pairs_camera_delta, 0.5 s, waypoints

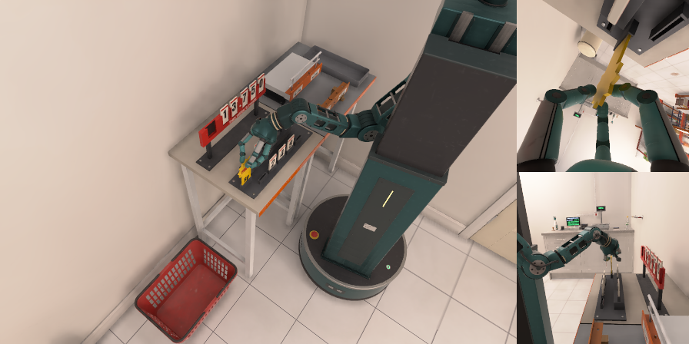R -35 -33 1192, -48 87 15, 80 50 -32, 24, tips 0 -21 152, 17 10 152, -18 10 152. Base. Camera 1086, 3 -59 -81

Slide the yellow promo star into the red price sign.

position x=+0 y=+1 z=+1 grip=-11 thumb thumb_x=+0 thumb_y=+7 thumb_z=+1 index index_x=-5 index_y=-3 index_z=+1 middle middle_x=+6 middle_y=-4 middle_z=+0 | base forward=+0 left=+0 turn_left=+0.0
